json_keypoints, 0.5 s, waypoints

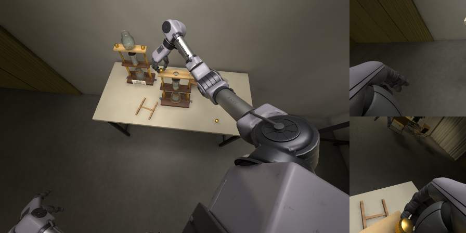R 593 -452 345, 0 2 -100, 50 87 2, 19, tips 15 32 123, 22 66 125, 5 65 125, -12 61 122, -31 61 110. L 592 425 195, 0 0 -100, -100 0 0, 96, tips 15 12 123, 26 -105 124, 5 -106 125, -16 -106 122, -40 -102 103. Base. Camera 195 -47 932, 23 -32 -92, -81 -59 0
{"right": {"points": [593.3, -454.6, 464.8, 583.4, -468.7, 344.5, 602.7, -435.4, 345.2], "thumb": [15.2, 31.9, 123.3], "index": [22.1, 65.8, 125.2], "middle": [5.0, 65.1, 124.8], "ring": [-12.0, 60.7, 121.7], "little": [-31.1, 61.4, 109.7]}, "left": {"points": [592.4, 424.9, 314.8, 534.4, 424.9, 194.8, 650.4, 424.9, 194.8], "thumb": [15.0, 12.0, 123.1], "index": [25.9, -105.4, 124.4], "middle": [5.0, -106.2, 125.3], "ring": [-16.1, -106.3, 121.7], "little": [-39.7, -102.0, 103.2]}, "base": [0.0, 0.0, 0.000]}

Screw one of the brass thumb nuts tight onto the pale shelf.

{"right": {"points": [589.6, -452.3, 462.5, 580.1, -453.4, 342.3, 602.8, -446.8, 342.7], "thumb": [18.4, 47.9, 117.9], "index": [21.2, 52.1, 120.8], "middle": [5.0, 62.2, 123.8], "ring": [-12.2, 61.1, 121.7], "little": [-31.6, 61.8, 109.7]}, "left": {"points": [592.5, 424.7, 314.7, 534.5, 424.7, 194.7, 650.5, 424.7, 194.7]}, "base": [-0.1, 0.0, 0.000]}
